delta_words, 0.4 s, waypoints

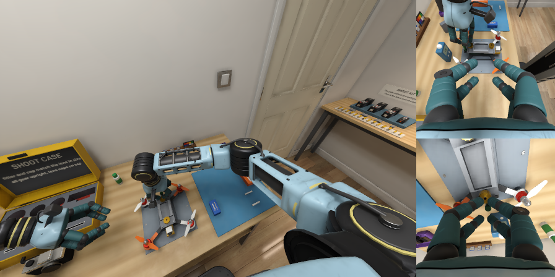R -197 563 286, -3 99 14, -98 0 -19, 5, tips 19 -10 131, 19 11 131, -19 10 131, -19 -11 131. L -318 467 143, 72 62 32, 41 0 -91, 26, tips 19 21 131, 19 -21 131, -19 -21 131, -19 21 131. Base. Camera 1456, 0 67 75, 100 0 0

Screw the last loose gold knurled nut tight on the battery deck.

R left 14 down 1 near 12 ccw 60 close 1t500500500i500500500m500501500r500500500 L right 0 tipaway 0 close 1t500500500i500500500m500499500r500501500 B500500500
